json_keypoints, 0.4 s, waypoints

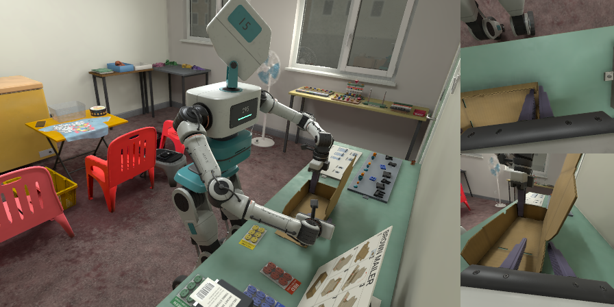R 549 -15 826, -10 91 -40, 99 11 1, 57. L 433 202 805, 0 0 -100, -3 100 0, 8. Base. Camera 764 -951 1520, -52 73 -44, 80 60 5
{"right": {"points": [560.4, -124.0, 874.2, 510.8, -18.8, 825.8, 587.0, -10.6, 826.2]}, "left": {"points": [434.0, 202.4, 925.2, 433.0, 216.6, 805.2, 433.8, 188.1, 805.2]}, "base": [0.0, 0.0, 0.000]}

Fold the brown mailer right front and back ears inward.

{"right": {"points": [552.2, -168.1, 883.6, 464.1, -94.2, 816.1, 573.9, -55.3, 815.9]}, "left": {"points": [433.5, 202.2, 925.2, 433.1, 212.1, 805.2, 433.9, 191.7, 805.3]}, "base": [-0.1, 0.0, 0.000]}
